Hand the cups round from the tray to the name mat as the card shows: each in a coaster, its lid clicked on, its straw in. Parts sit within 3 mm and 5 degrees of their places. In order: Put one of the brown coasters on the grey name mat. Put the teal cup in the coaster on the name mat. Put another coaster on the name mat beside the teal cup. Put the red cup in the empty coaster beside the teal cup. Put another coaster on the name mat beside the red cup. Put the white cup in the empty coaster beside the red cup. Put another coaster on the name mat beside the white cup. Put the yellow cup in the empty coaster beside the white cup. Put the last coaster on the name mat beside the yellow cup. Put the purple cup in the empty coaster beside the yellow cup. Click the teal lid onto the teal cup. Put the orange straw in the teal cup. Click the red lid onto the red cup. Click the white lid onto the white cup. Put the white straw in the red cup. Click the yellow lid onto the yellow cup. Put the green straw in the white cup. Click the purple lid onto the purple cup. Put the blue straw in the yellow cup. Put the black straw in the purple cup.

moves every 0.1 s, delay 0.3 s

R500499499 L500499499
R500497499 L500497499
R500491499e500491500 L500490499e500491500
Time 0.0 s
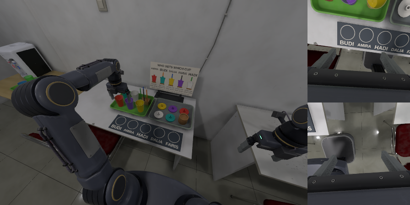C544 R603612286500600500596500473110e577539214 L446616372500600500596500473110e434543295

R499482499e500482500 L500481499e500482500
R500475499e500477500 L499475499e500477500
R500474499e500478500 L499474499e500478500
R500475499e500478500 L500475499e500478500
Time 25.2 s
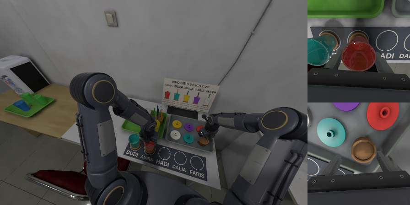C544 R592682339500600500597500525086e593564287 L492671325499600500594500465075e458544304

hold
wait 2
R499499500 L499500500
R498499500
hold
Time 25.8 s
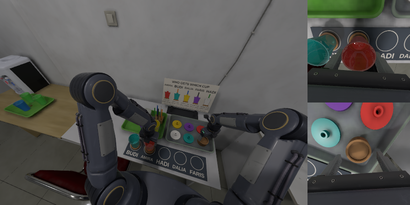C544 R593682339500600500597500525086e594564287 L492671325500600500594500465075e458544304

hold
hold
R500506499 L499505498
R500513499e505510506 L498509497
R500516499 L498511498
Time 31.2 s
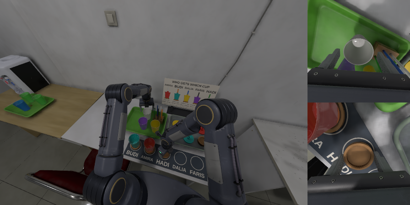C544 R519694317500600500571500570070e545564300 L484674397500600500600500507091e462575334

L500501498
hold
R501500498500500500513 L501499499500500500479
hold
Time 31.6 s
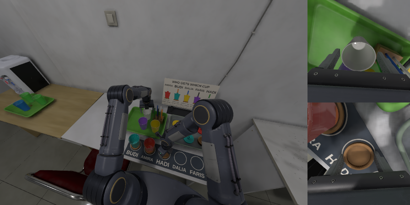C544 R519696317500600500571500570070e545565301 L484678397500600500600500507091e462576335

hold
R500500499
hold
hold
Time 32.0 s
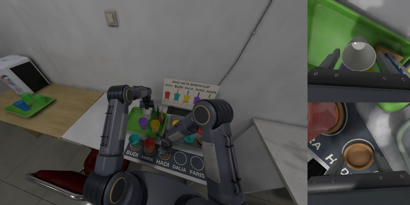C544 R519696317500600499571500570083e545565301 L484678397500600500600500507081e462576335

R501498499 L500497499500500500494
R501490499 L500487499e496496498
R503481500500501500503 L500473499e495489494
R515478504501504500500 L500458499e495483490
R529480507500507500500 L501449498
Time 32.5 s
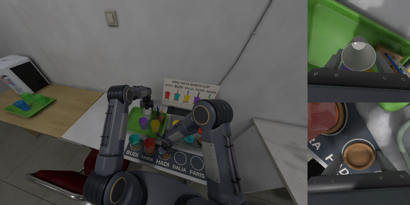C544 R519695317500600499571500570083e546564300 L484677397500600499600500507075e461575335

R541485510500509500500 L501443498500501500500
R547490512500510500500 L503443496500503500500
R551494514500510500500 L506448486500505500500
R551495514500510500500 L512456473500508500500
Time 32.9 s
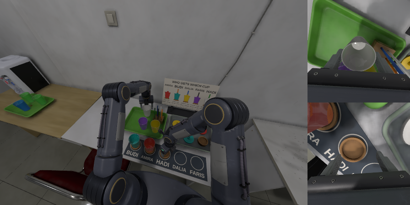C544 R527687319500600500576500565086e557559296 L484659397500600500600500507075e459566329

R551497513500510500500 L517471459500510501500
R550498513500510499500 L521486450500510501500
R550499514500510499500 L522500447499509500500
R551499515501510500500 L522507447499509500500
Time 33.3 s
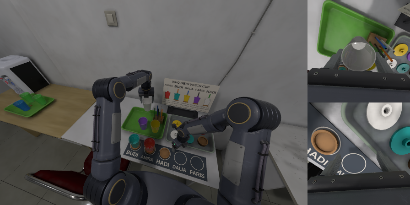C544 R548685325499600500585501553086e573559292 L488639390501600500600500498075e457555319

R551500514501510500500 L521513449499510500500
R551500514500509500500 L521517449500510500500
R548501513500509499500 L521520449500509500500
R545501512500509499500 L521521450500510500500
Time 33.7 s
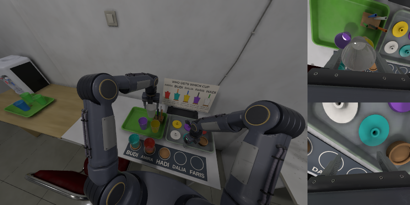C544 R571685332500600500592500539086e585561290 L498641366500600500598500482075e456547309

R535501510500507500500 L520522452499510500500
R525501507500505500500 L520524452499510499500
R512500503 L520527452500509499500
L518527454500509500500
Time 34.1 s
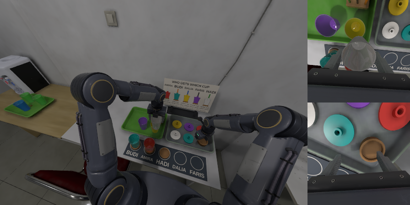C544 R590685338500600499596501527086e593566288 L506650346499600500595501469075e459544304

R499499500 L517529457500509500500
L516530460500509500500
L512526469500507500500
L507519480499505499500
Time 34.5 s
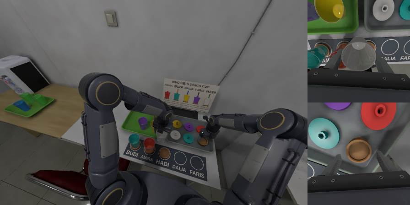C544 R593685339500600499597500525086e594566288 L514660329499600500591501458075e467545304

L503511490499503499500
hold
hold
hold
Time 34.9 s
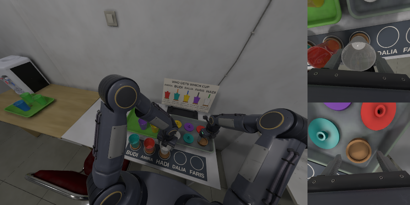C544 R593686339500600499597500525086e594567289 L518670318500600500586500449075e475547305

hold
hold
R499499499 L499499500
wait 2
L499500500
hold
R499500499
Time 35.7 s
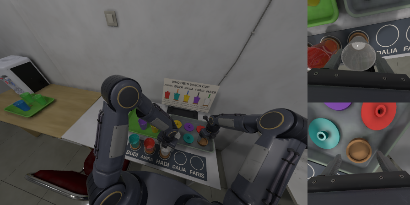C544 R593685339500600500597500525086e594566289 L518671318500600499586500449075e476547305

R499506500 L498505499
R499513500e504510506 L498510498
R500515499 L498512498
R500513499 L499510499
R500509499 L499506499
R499507499 L499504499
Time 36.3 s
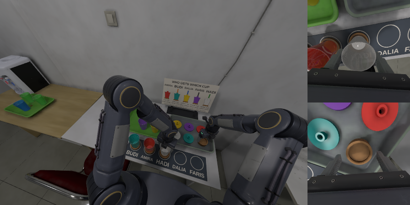C544 R593690339500600499597500525086e595570290 L518674317500600499586500449075e478549306

hold
hold
R500499500
R500499500501500500478 L499501499500500500513
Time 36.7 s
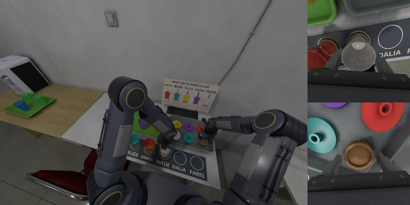C544 R593693339500600499597500525086e595572292 L518676317500600500586500449075e479550307

hold
hold
hold
hold
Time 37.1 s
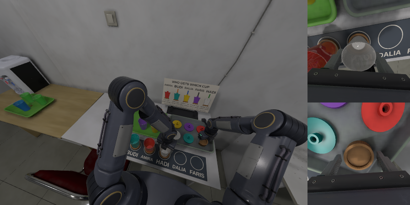C544 R593693339500600500597500525086e596572292 L518676317500600500586500449075e479550307

hold
R499493499 L499493499
R499482499 L499482499
R493475496500498500500 L499472501
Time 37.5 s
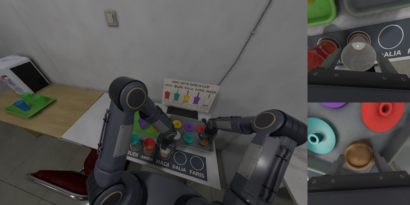C544 R593693339500600500597500525070e596571292 L518676317500600499586500449088e480550307

R482474489499494500500 L498467503500500500503
R470479482499490500500 L494470514500499500500
R459486475500487500500 L489480530500498500500
R454494472500486500500 L484492543500497500500
